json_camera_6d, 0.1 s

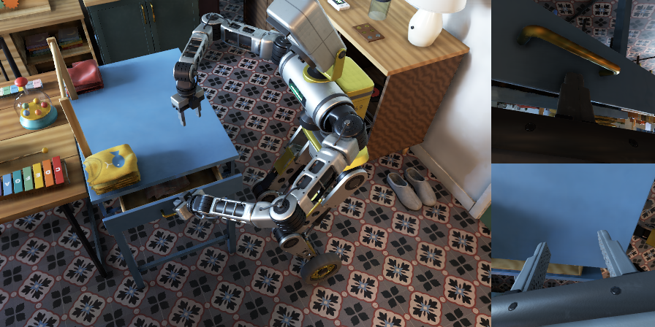R -203 -169 1512, 0 65 76, 73 -52 44, 60. L -243 143 1466, -60 4 80, -64 58 -51, 0. Base. Camera 1949, 0 -65 -76
{"right": {"position": [-0.203, -0.169, 1.512], "rotation": [-0.685, -0.554, 0.473, 0.729, -0.521, 0.445], "gripper": 0.060}, "left": {"position": [-0.243, 0.143, 1.466], "rotation": [0.486, 0.812, 0.324, -0.637, 0.583, -0.505], "gripper": 0.000}, "base": [0.000, 0.000, 0.000]}

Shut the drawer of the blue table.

{"right": {"position": [-0.203, -0.169, 1.512], "rotation": [-0.685, -0.554, 0.474, 0.729, -0.521, 0.445], "gripper": 0.060}, "left": {"position": [-0.250, 0.129, 1.476], "rotation": [0.484, 0.812, 0.326, -0.639, 0.582, -0.503], "gripper": 0.000}, "base": [0.000, 0.000, 0.000]}
